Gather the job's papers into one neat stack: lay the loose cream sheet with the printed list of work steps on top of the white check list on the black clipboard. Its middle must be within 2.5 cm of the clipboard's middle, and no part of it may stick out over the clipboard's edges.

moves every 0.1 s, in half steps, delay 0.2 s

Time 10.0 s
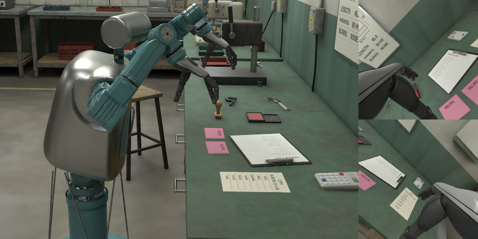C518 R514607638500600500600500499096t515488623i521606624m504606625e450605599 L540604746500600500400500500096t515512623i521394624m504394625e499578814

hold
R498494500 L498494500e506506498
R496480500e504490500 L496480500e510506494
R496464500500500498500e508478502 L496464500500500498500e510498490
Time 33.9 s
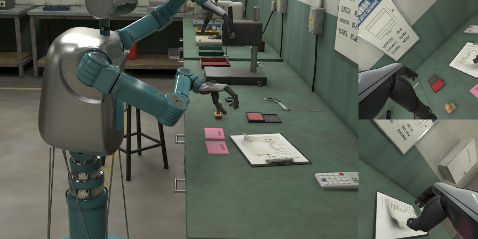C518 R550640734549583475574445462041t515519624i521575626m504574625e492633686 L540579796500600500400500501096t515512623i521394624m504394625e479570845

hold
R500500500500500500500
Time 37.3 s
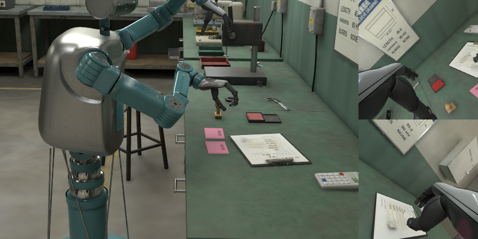C518 R549638734548584476575446461040t515519624i521574626m504574625e490635688 L540579796500600500400500500096t515512623i521394624m504394625e479571845

hold
hold
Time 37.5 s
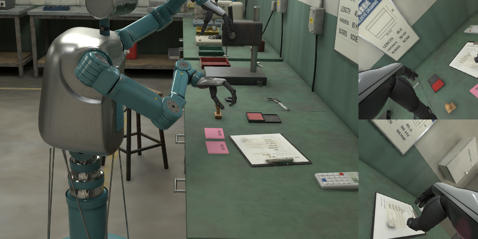C518 R549638734548584475575446461040t515519624i521574626m504574625e490635688 L540579796500600500400500500096t515512623i521394624m504394625e479571845

hold
hold
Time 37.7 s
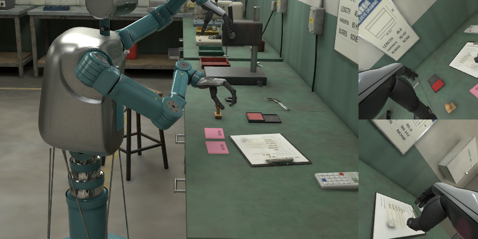C518 R549638734548584475574446461040t515519624i521574626m504574625e490635688 L540579796500600500400500500096t515512623i521394624m504394625e479571845

hold
hold
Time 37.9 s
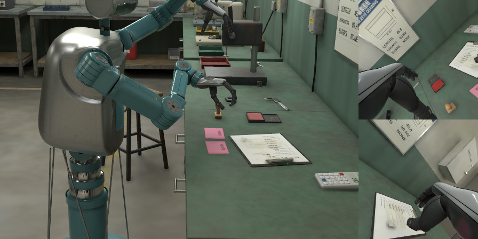C518 R549638734548584475574446461040t515519624i521574626m504574625e490635688 L540579796500600500400500500096t515512623i521394624m504394625e479571845

hold
hold
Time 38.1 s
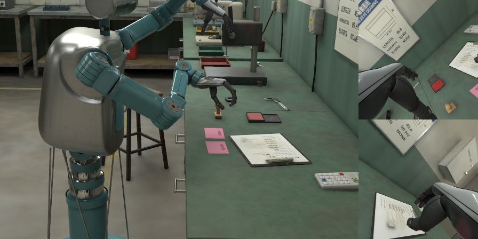C518 R549638734548584475574446461040t515519624i521574626m504574625e490635688 L540579796500600500400500500096t515512623i521394624m504394625e479571845

hold
hold
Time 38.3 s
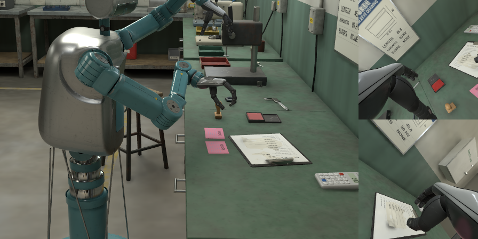C518 R549638734548584475574446461040t515519624i521574626m504574625e490635688 L540579796500600500400500500096t515512623i521394624m504394625e479571845

done
